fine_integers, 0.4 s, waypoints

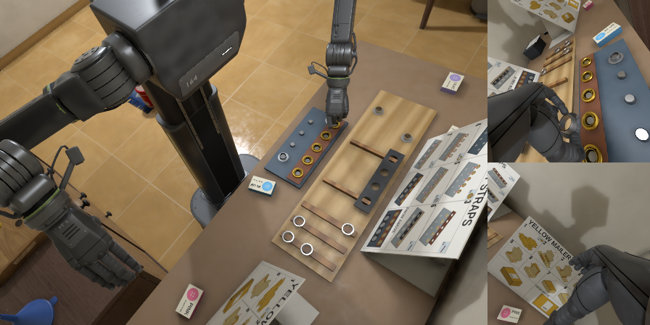R 330 -410 1195, 0 0 -100, 100 0 0, 81, tips 13 -10 103, 18 89 104, 3 90 105, -11 90 102, -24 88 86. L 315 229 856, -1 1 -100, -56 83 1, 18, tips 14 -17 91, 14 -59 92, 6 -37 54, -8 -35 48, -18 -34 44. Base. Camera 653 -321 1690, -46 28 -84, 72 67 -17
32964,-41029,119537,-22192,-22198,16,8060,1254,-1035,10329,1775,8898,10427,330,8962,10528,-1055,8990,10218,-2367,8784,8576,31523,22946,85626,9164,-29979,-188,1790,1413,-1743,9137,1399,-5872,9167,557,-3715,5359,-796,-3461,4765,-1810,-3422,4353,0,0,0

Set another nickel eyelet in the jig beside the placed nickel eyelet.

32944,-41042,119536,-22199,-22206,0,8060,1252,-1034,10329,1776,8898,10428,330,8961,10529,-1056,8989,10218,-2367,8783,8577,25311,13214,83924,9281,-29981,-28,329,1457,-2449,8884,1519,-5005,8854,557,-3815,5259,-896,-3561,4665,-1810,-3522,4253,-2,1,0
